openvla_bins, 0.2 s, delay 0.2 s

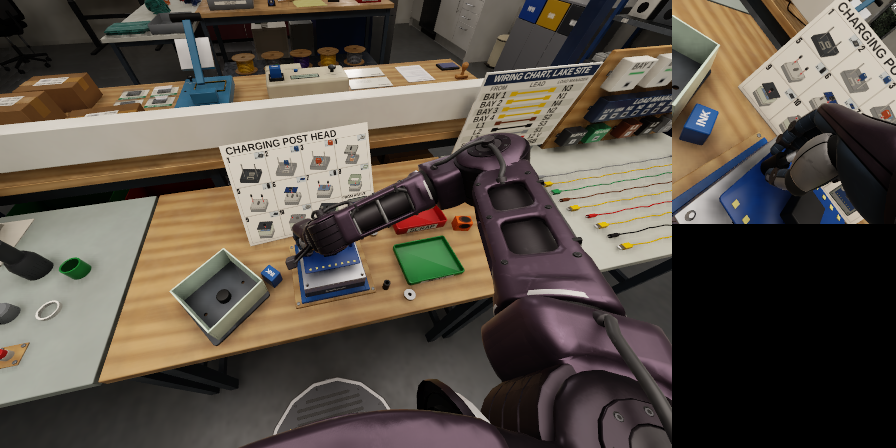R -77 61 611, -2 60 80, -53 -68 50, 13, tips 12 24 104, 20 50 105, 5 50 105, -8 34 47, -18 35 43. Base. Head -13 52. Camera 643, 0 -62 -78

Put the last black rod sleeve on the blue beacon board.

138 111 102 128 128 128 116 128 131 128 128 127 128 128 127 128 128 129 130 128 126 131 128 128 128 128 128
